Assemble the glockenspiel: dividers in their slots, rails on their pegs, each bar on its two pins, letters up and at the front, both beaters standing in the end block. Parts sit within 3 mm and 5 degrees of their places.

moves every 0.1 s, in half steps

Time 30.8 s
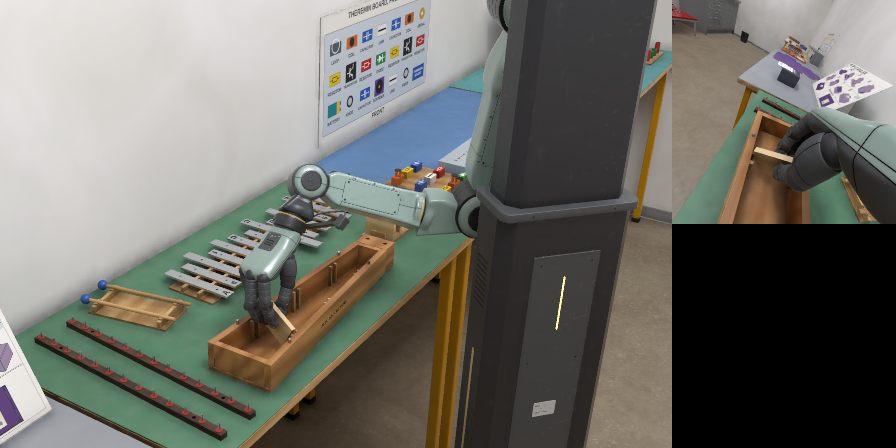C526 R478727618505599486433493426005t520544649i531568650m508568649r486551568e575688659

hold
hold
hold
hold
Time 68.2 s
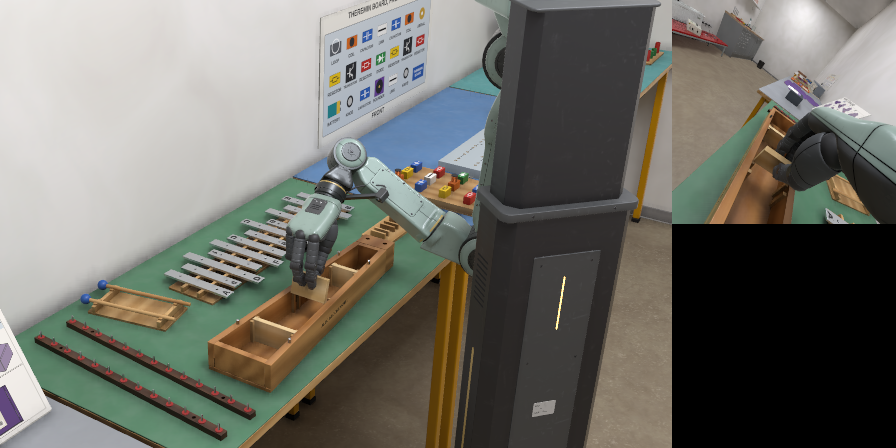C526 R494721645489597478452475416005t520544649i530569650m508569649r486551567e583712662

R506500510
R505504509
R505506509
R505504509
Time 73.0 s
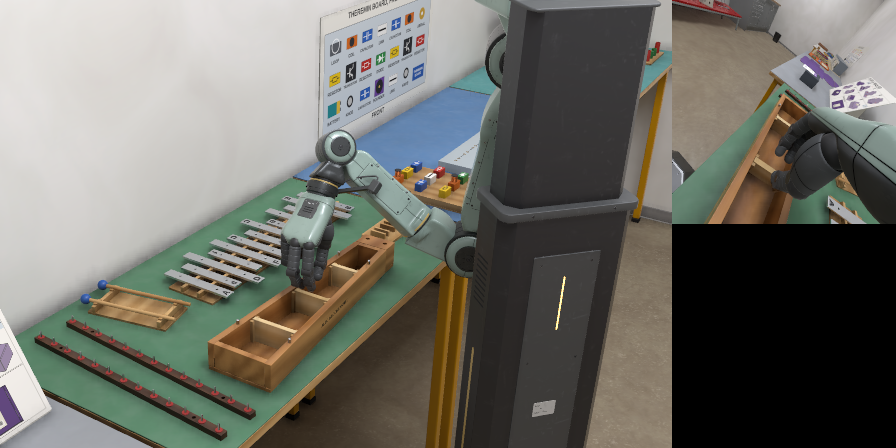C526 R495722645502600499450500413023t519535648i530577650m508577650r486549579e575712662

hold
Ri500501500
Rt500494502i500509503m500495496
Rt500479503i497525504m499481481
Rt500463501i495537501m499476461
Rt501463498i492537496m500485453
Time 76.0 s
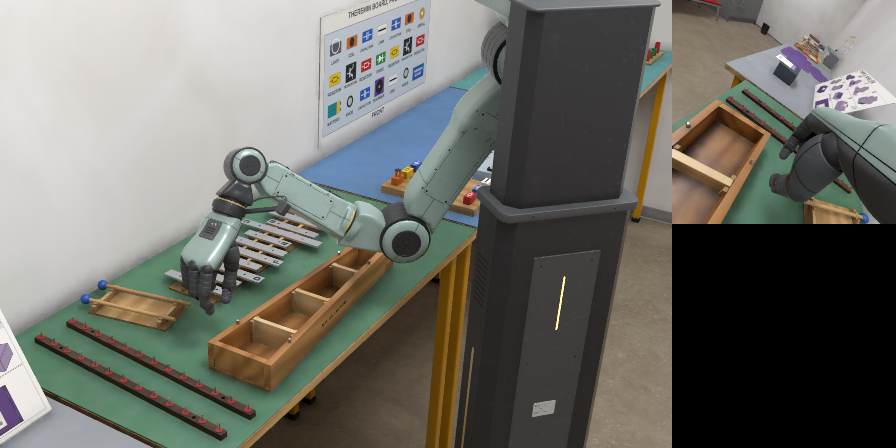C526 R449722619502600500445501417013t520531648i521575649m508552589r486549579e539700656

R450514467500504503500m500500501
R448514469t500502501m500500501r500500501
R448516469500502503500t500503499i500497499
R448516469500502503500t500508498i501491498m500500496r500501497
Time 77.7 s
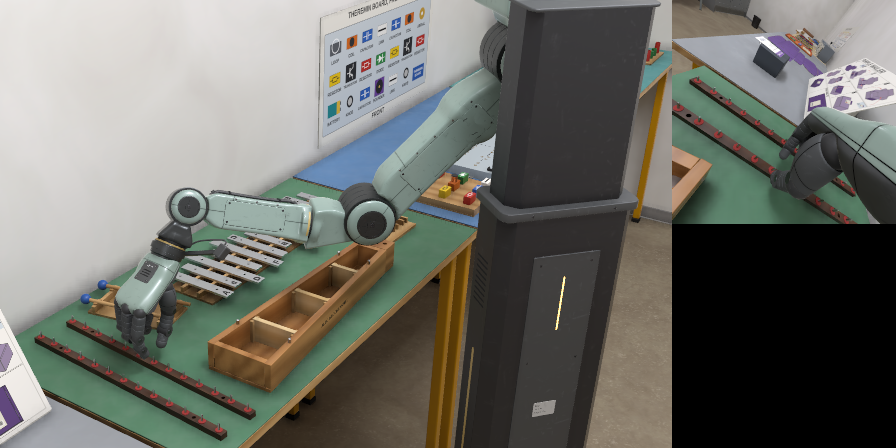C526 R423734602500600500441500419011t520535649i521577650m508553590r486549580e520686647

hold
R500508500
R501518499
R501524499
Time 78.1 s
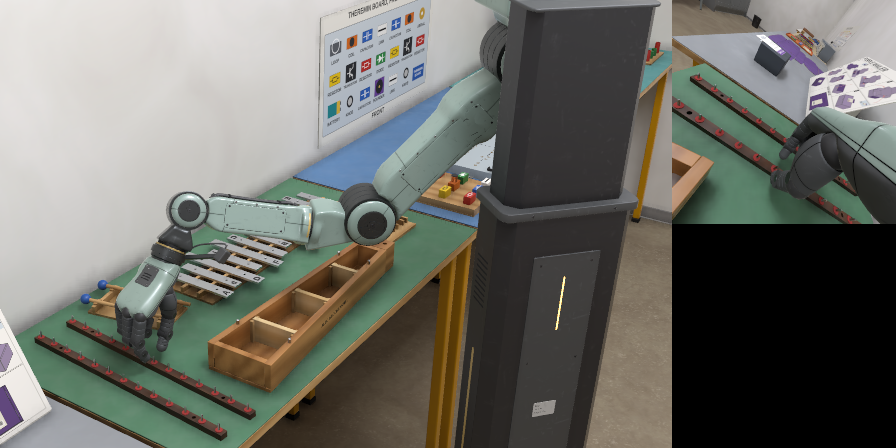C526 R423737602500600500441500419011t520535649i521577650m508553590r486549580e520686647

R500524500
R501522501
R501518501
R500516500
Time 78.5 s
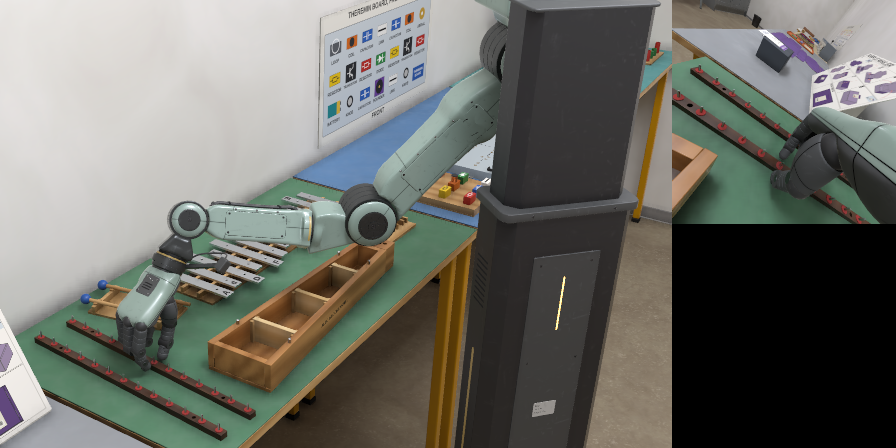C526 R423741602500600500441500419011t520535649i521577650m508553590r486549580e521687647

R500514500
hold
R500504500
Rt499500500
hold
hold
hold
Rt499501500i499501501
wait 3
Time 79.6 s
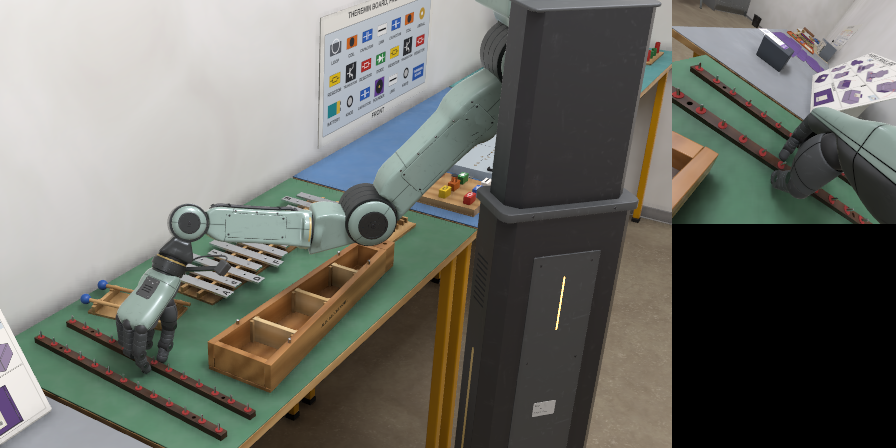C526 R423742601500600499441499419010t519535649i521576650m508553590r486549580e521687647

R501504501t500501500i500498500
R501502501t500505500i500494500
Ri501494500
Rt500505500i501493500
Rt500502500i501493500
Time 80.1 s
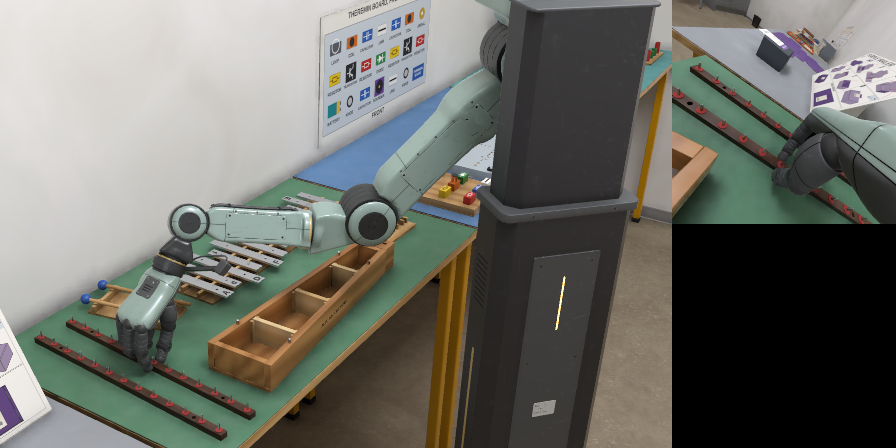C526 R423742601500600499441499419004t519539649i521572651m508553590r486549580e521687647

Rt501503499i501494498m500500499r500500499
Rt501508497i502490496m500500497r500500497
Rt501513496i502487495m500499496r500500496
Rt501514496m500500496
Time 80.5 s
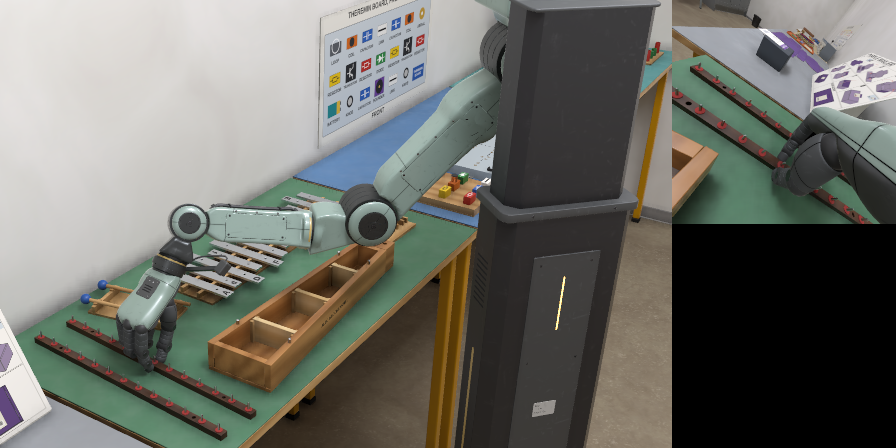C526 R423742601500600499441499419003t520540648i522570650m508552587r486549578e521687647

Rm500500496r500500497
R500498500m500500496r500500497
R500484500m500500496r500500497
R500466500m500500496r500501497
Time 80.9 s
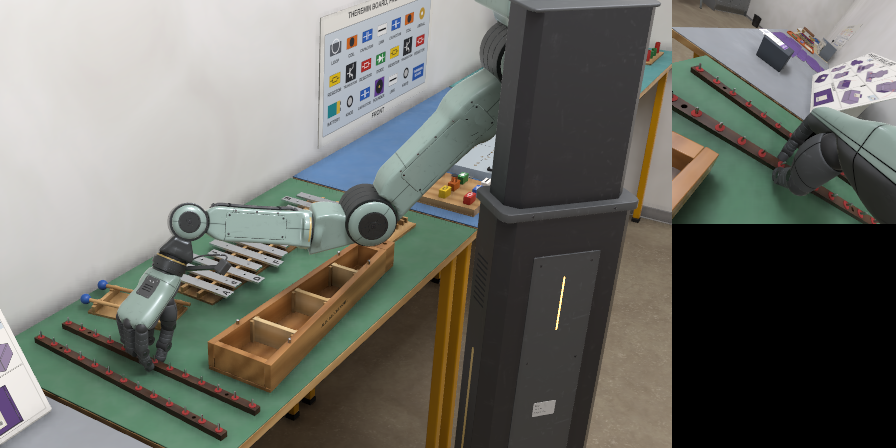C526 R423741602500600499441500419002t519540648i521570651m508552582r486549574e521687647

R504450504500502500500m500500496r500501497
R509442508500508500500
R522446518500520497500t502512496m500500497r500501497
R534452529500530497500
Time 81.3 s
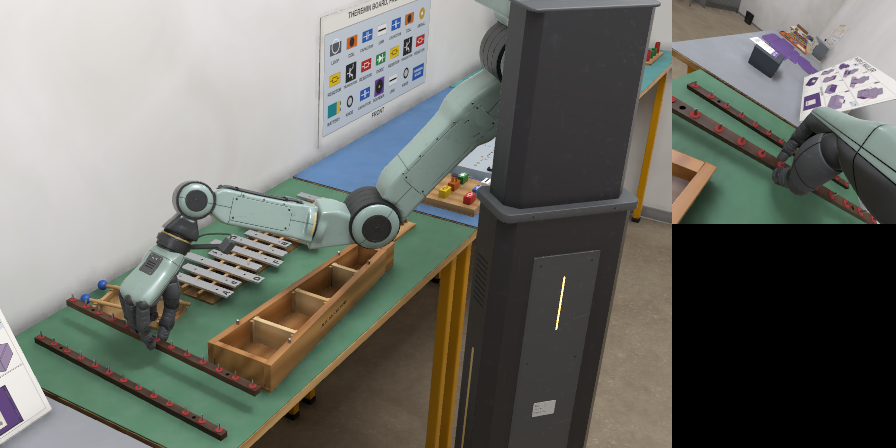C526 R425729604500600499435500424002t519540648i521570650m508553578r486550571e524689647

R544458538500536497500m500501498r500501497
R551462543500542497500
R554470546500544497500
R557476546500544497500
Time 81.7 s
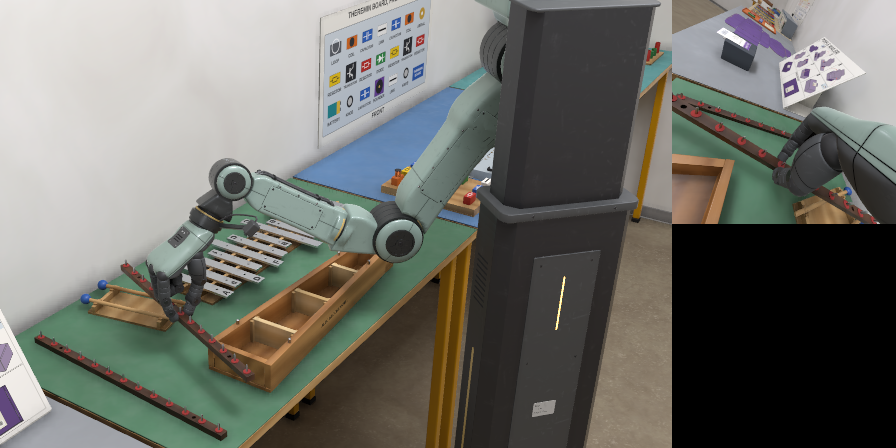C526 R436721613501600498415500448002t519540648i521570651m508554577r486551568e536698650

R558480547502544496500
R561482548503544497500
R562486549503544497500
R565490549503544497500
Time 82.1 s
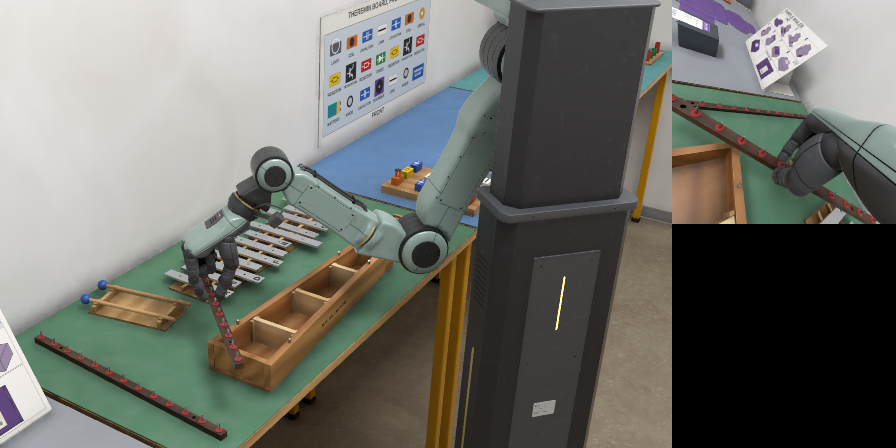C526 R449717624501600498402501479002t519540648i521570651m508554577r486551568e549704652

R565494549503544497500
R564496551502544496500
R565496552503544495500
R568498552504544496500
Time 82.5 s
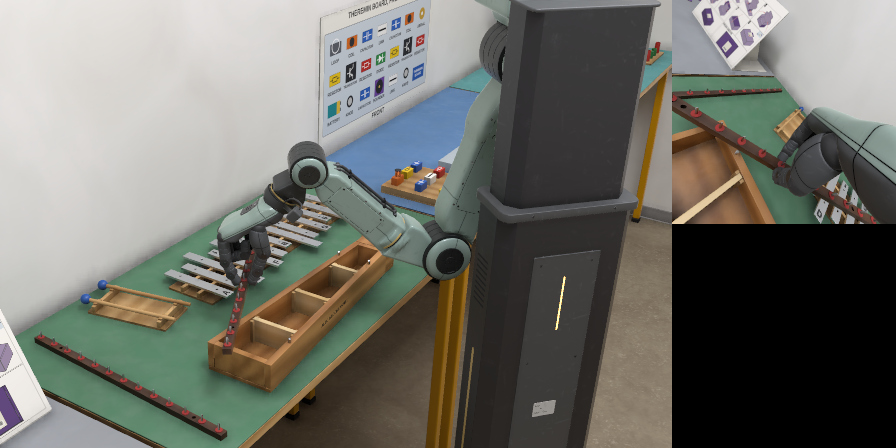C526 R464715636502600498401502513002t519540648i521570651m508554577r486551568e560709653

R568500552504544496500t503512497m500501499r500501500
R568500552502544496500
R562502549502540496500
R553508544503534495500
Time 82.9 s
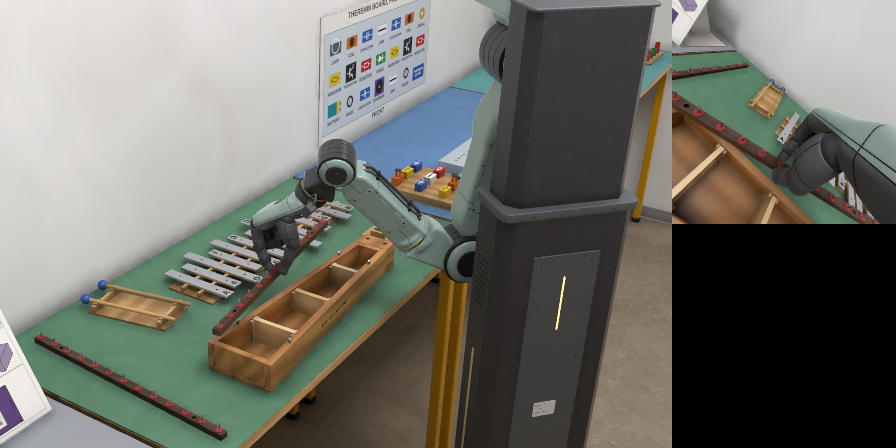C526 R478715647503600498411503545003t520540648i521570651m508555576r486552568e570711656

R538514531503526495500
R523520517503516497500
R509516508
R503508503
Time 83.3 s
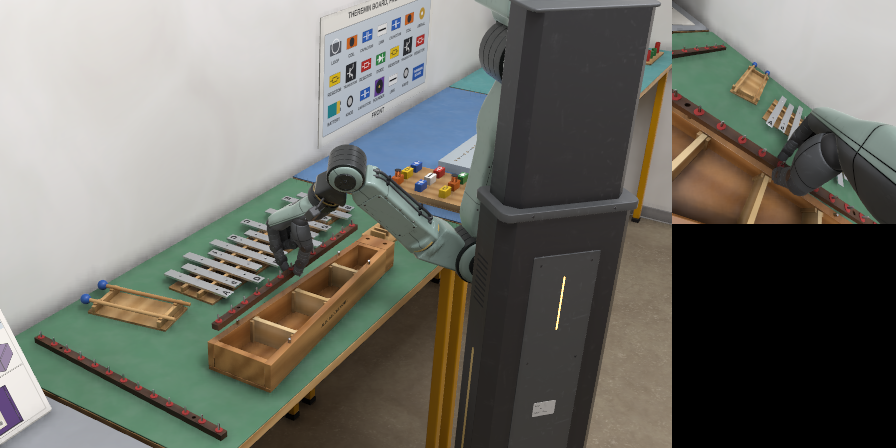C526 R484719652504600499417504556003t520540648i521570651m508555576r486552568e576712657

hold
hold
hold
R500504500501502501500
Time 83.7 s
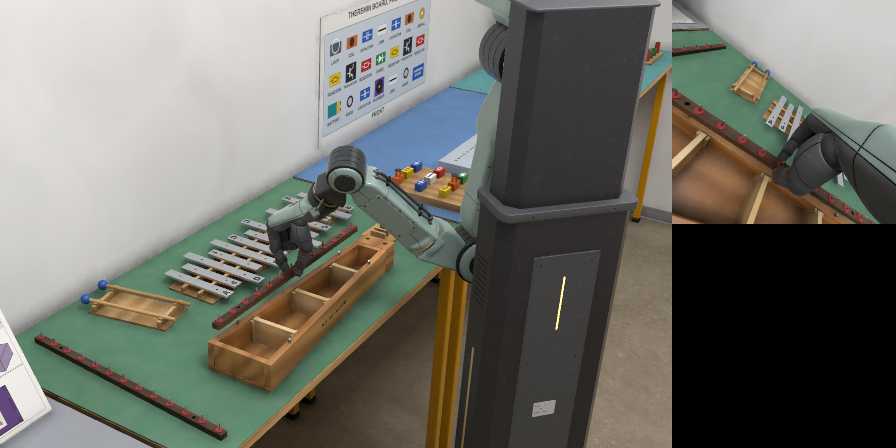C526 R484719652504600499417504556003t520540648i521570651m508555576r486552568e576712657

R501510499501504504500
R501510499
R500508500501502501500
hold
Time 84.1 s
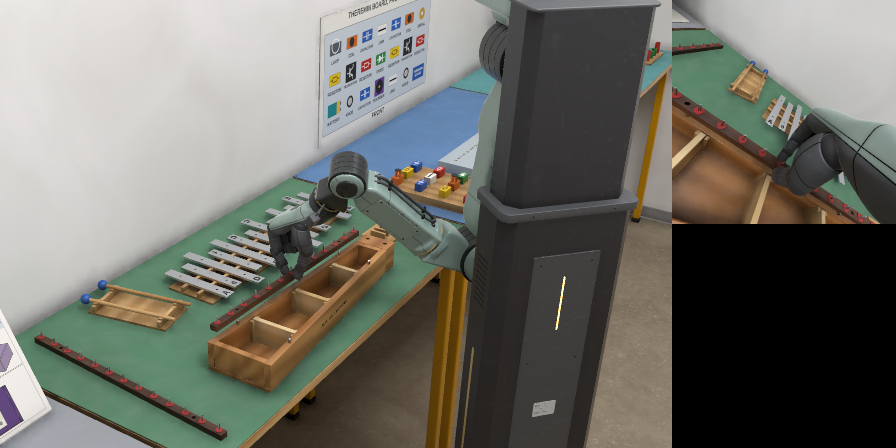C526 R484721652502600500419502558003t520540648i521570651m508555576r486552568e578712657

hold
hold
hold
hold
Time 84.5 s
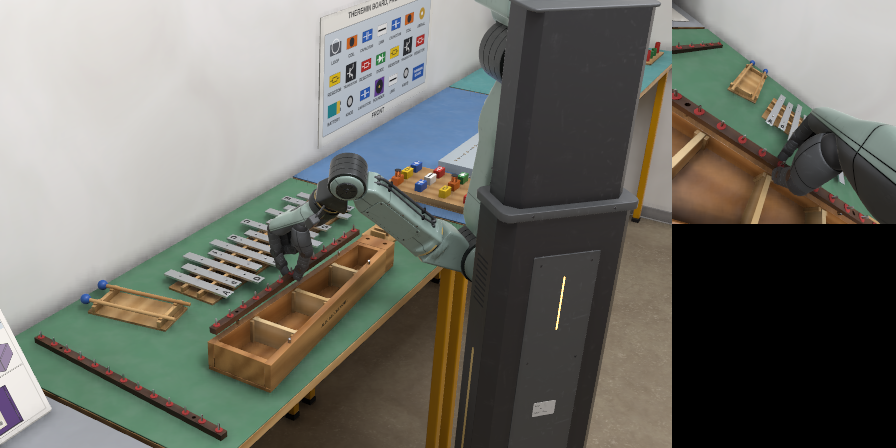C526 R484721652502600500419502558003t520540648i521570651m508555576r486552568e578712657

R501502499
R503506497
R506508498
R504508499
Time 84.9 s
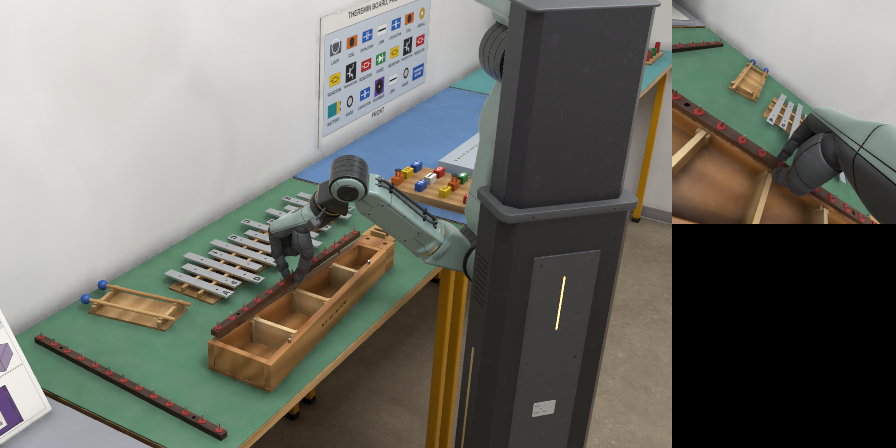C526 R485722651503600500419502558003t520540648i521570651m508555576r486552568e579712658

R500506500
R499506501
R499506501
R497504500501498499500
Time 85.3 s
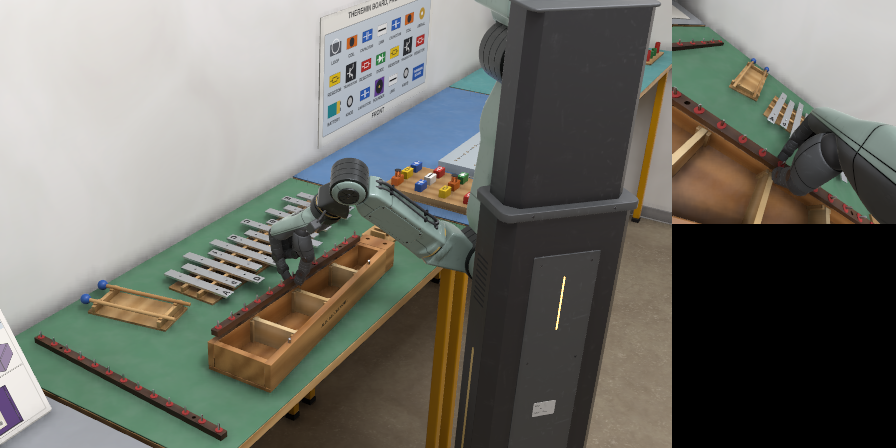C526 R485724652502600500419502558003t520540648i521570650m508555576r486552568e580712658

hold
R499506501
R499508501499500501500
R499508501
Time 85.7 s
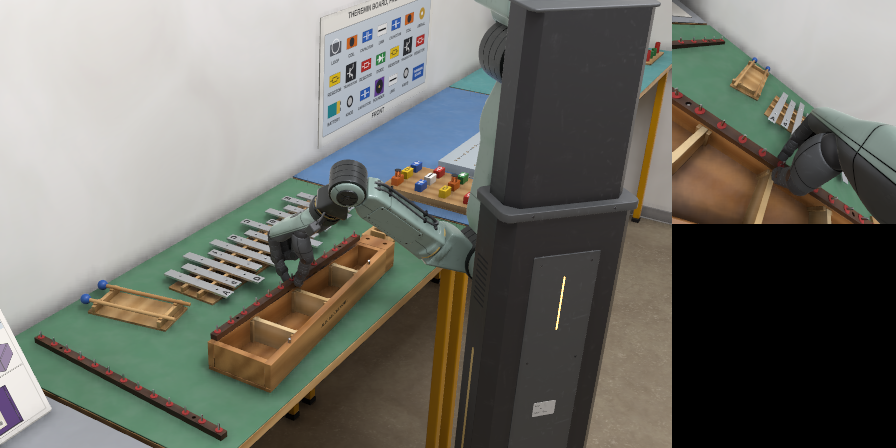C526 R484725652503600501418502557003t520540648i521570650m508555576r486552568e580712658

R501506501499500501500
R501508501499500501500
R500510500
hold
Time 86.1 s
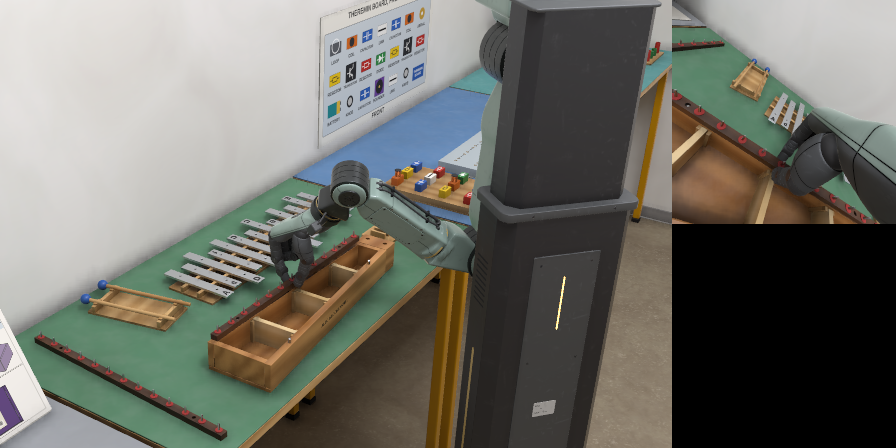C526 R484725652501600500418501557003t520540648i521570651m508555576r486552568e581712658

hold
hold
hold
hold
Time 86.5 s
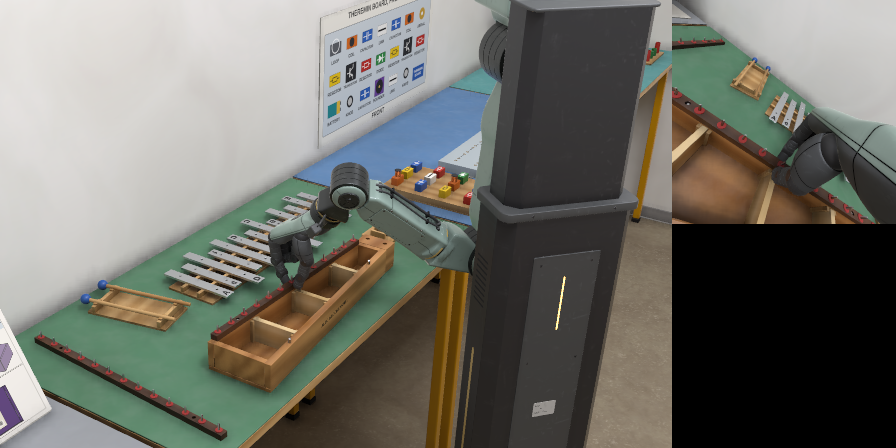C526 R484726652502600500418502557003t520540648i521570651m508555576r486552568e582712659

Rt501507498i501492497
Rt500501500i500499500
Rt500499500i500501500
hold
Rt500499500i500501500
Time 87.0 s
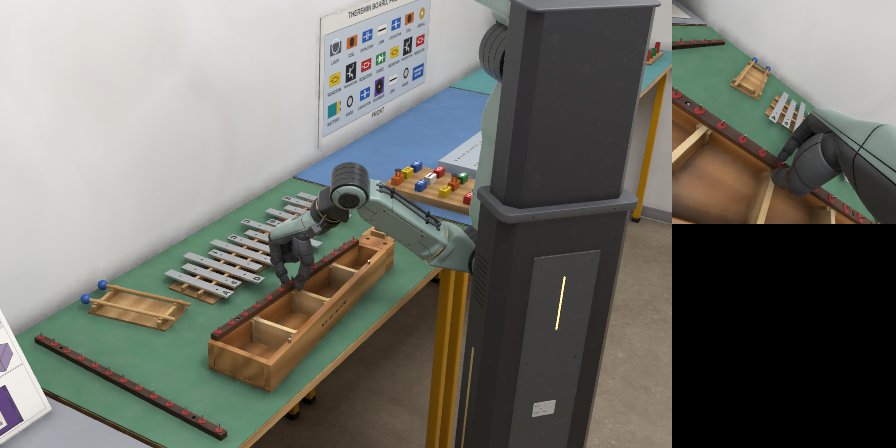C526 R484726652502600500418502557006t520538649i521572651m508555576r486552568e582712659

Rt500499500
Rt500496500i499504500
Rt500495500i499507499m500501504r500498505
Rt500496500i499506499m500498507r500497508
Rt500499500i500503499m500498510r500497508
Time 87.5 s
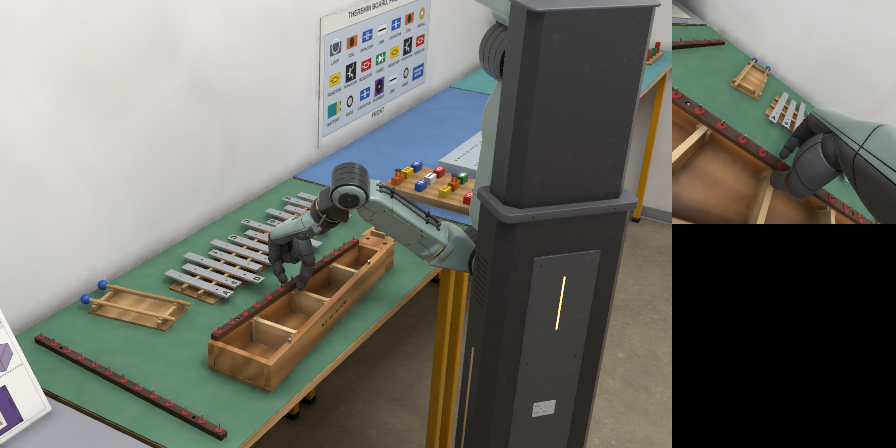C526 R484726652502600500418502557013t519534649i520578650m508554581r486549574e582712659

R500486500t500501500m500499505r500499506
R500468500i500499500m500500503r500500504
R495458497500496500500m500500503r500500503
R485456489500490500500
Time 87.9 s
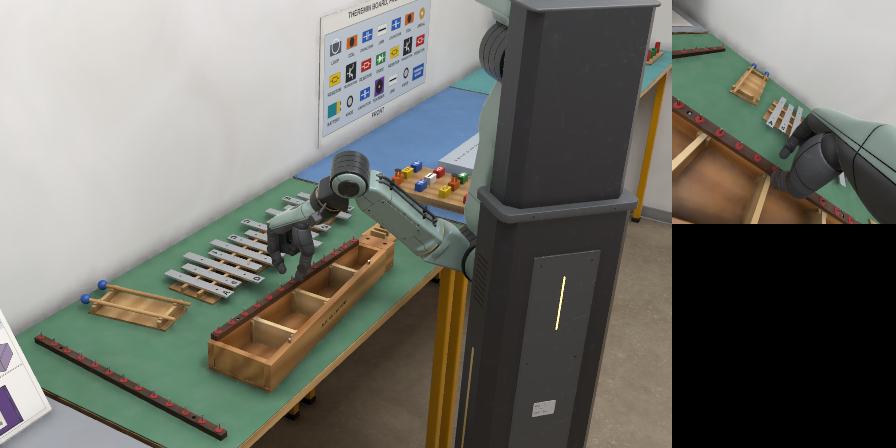C526 R484719651501600500417501556012t519535649i521578650m508553586r486548579e578712658

R462462469500478500500
R435474448500464500500m499500502
R418486431499452499500
R411494424499446499500m500500502
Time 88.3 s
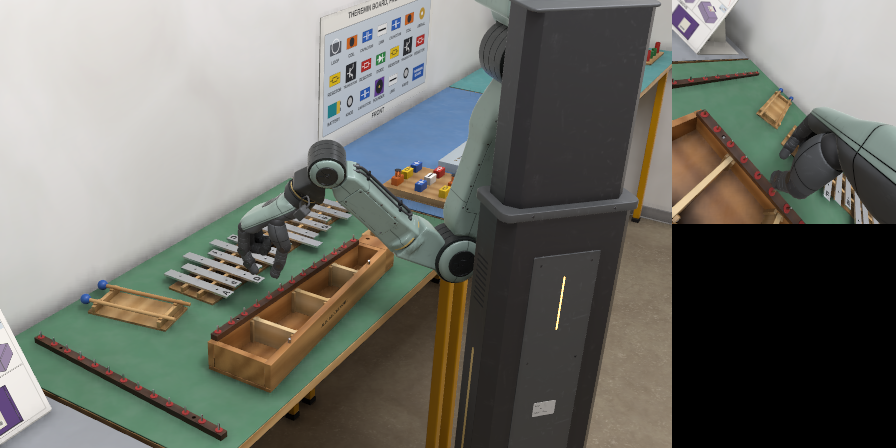C526 R469714639503600500404502528011t519535649i521578650m508552589r486548579e565710654

R407502419499444501500m500500501
R409506418498442504500
R410512419497442503500
R409516418497444503500
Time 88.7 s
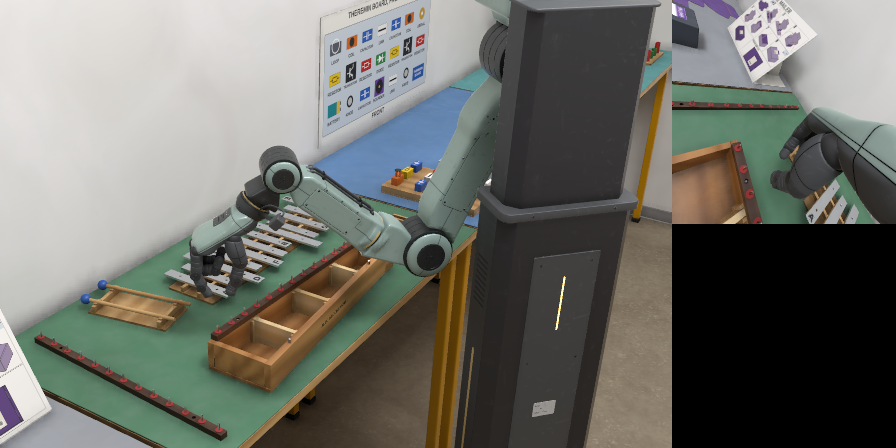C526 R449716620503600502401503485011t519535649i521578650m508552589r486548579e548704649

R413520422497446503500
R419524427496450504500
R425524433496454504500
R434524441497458503500
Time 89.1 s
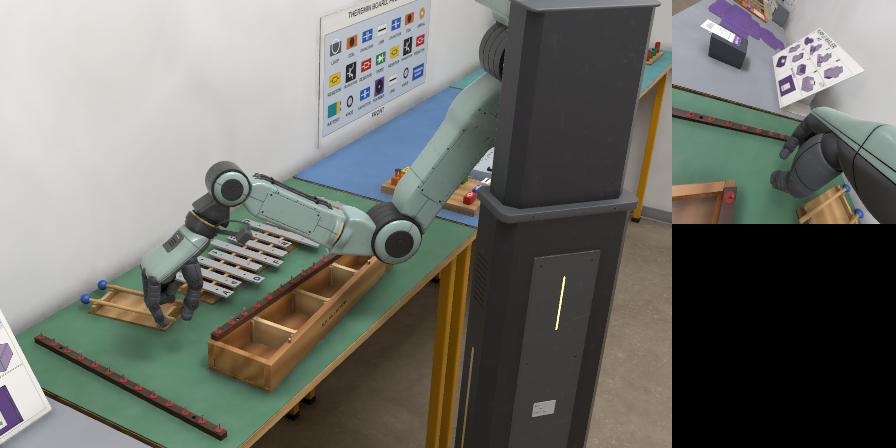C526 R431721604502600502414502449011t519535649i521578650m508552589r486548579e533695645

R439524447497462503500
R443524451496466504500
R450522459496470504500
R456522462497474503500
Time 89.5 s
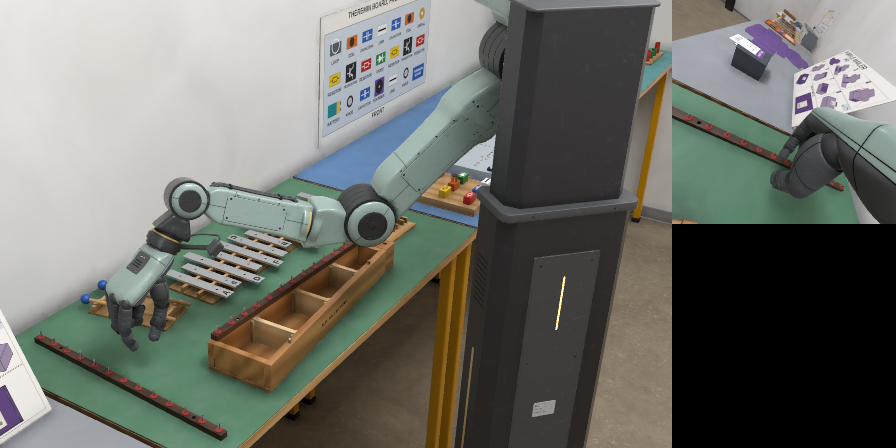C526 R419726594501600501430501429011t519535649i521578650m508552589r486548579e519684641

R458526465497476503500
R464528468497478503500
R474528477499484501500
R487526488499492501500
